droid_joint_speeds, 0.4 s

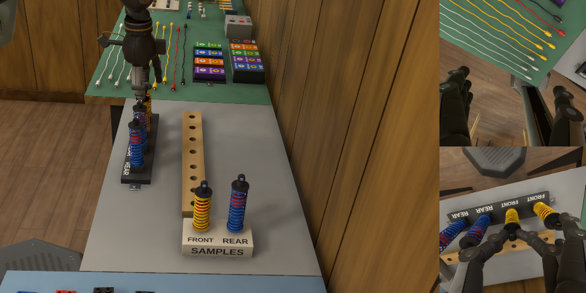R joints 112 34 -115 137 -69 1 133, 372 -138 954, 5 1 -100, 55 84 3, 8, tips 0 -15 145, 23 78 145, 0 11 146, -23 77 145. L joints 140 49 -130 122 -74 26 -114, 445 276 1079, 0 0 -100, 0 -100 0, 126, tips 0 76 145, 23 -74 147, 0 -74 147, -23 -74 147. Torso joints 750. Base. Camera 52 -1052 1451, 43 72 -55, 88 -46 8

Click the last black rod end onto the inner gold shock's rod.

[-0.02, 0.00, -0.01, 0.00, 0.00, -0.02, 0.00, 1.00, 0.000, 0.000, 0.000, 0.000, 0.000, 0.000, 0.000, 0.000, 0.000, 0.000, 0.000, 0.000, 0.00, 0.00, 0.00, 0.00, 0.00, 0.00, 0.00, 0.00, 0.000, 0.000, 0.000, 0.000, 0.000, 0.000, 0.000, 0.000, 0.000, 0.000, 0.000, 0.000, 0.000, 0.000, 0.000, 0.000]
